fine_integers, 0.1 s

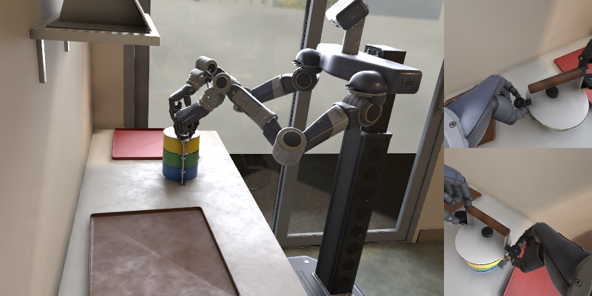R 612 -167 197, -2 26 -97, 100 7 0, 10, tips 14 29 124, 15 66 125, 7 44 68, -10 40 60, -21 40 55. L 623 1 196, 1 -25 -97, -100 -7 1, 11, tips 15 -29 124, 15 -67 126, 6 -44 69, -9 -40 61, -21 -40 55. Base. Camera 888 1340 706, -27 -89 -37, -96 26 9
61231,-16709,19687,-20055,-21477,-2646,1046,1376,2947,12397,1513,6632,12490,665,4353,6801,-973,4018,6018,-2074,3960,5474,62320,96,19641,21602,-20107,2616,1121,1545,-2890,12402,1538,-6666,12566,606,-4357,6883,-943,-3986,6125,-2082,-3953,5523,0,0,0

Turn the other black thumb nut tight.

61258,-16659,19613,-24453,-16937,-3216,0,1616,3921,12108,1608,5817,12280,663,4353,6588,-973,4118,5717,-2074,3960,5274,62360,121,19575,16648,-23963,2075,0,1545,-3590,12302,1614,-5831,12348,606,-4357,6583,-945,-4091,5899,-2071,-3950,5376,-10,-5,-2
